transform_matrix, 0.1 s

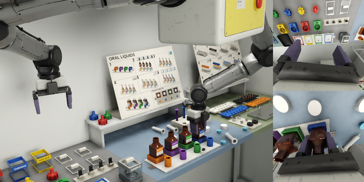R 246 -359 913, 0 0 -100, -22 -98 0, 42. L 472 231 1159, 0 0 -100, -47 -88 0, 94. Base. Camera -389 795 1486, 63 -73 -28, -77 -64 -5
right matrix: 0.977 -0.215 0.000 0.246 -0.215 -0.977 -0.003 -0.359 0.000 0.003 -1.000 0.913; gripper: 0.042
left matrix: 0.882 -0.471 0.005 0.472 -0.471 -0.882 0.001 0.231 0.004 -0.003 -1.000 1.159; gripper: 0.094
base: 0.000 0.000 0.000

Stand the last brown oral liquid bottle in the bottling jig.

right matrix: 0.977 -0.215 0.001 0.246 -0.215 -0.977 -0.003 -0.359 0.002 0.003 -1.000 0.913; gripper: 0.032
left matrix: 0.882 -0.471 0.005 0.472 -0.471 -0.882 0.001 0.231 0.004 -0.003 -1.000 1.158
